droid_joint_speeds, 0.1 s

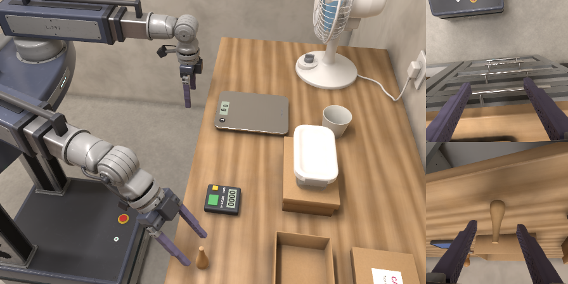R joints 20 22 36 0 -50 0, 625 -379 963, 61 -22 -77, 34 94 0, 60. L joints 0 10 56 0 -90 0, 516 170 907, 0 0 -100, 0 100 0, 80. Torso joints 656. Camera 721 -734 1690, -10 67 -74, 99 14 0

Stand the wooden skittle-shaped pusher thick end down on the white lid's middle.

[0.00, 0.031, 0.031, 0.01, 0.00, -0.01, 0.63, 0.00, 0.001, 0.001, 0.00, 0.00, 0.00, 0.00, 0.000]
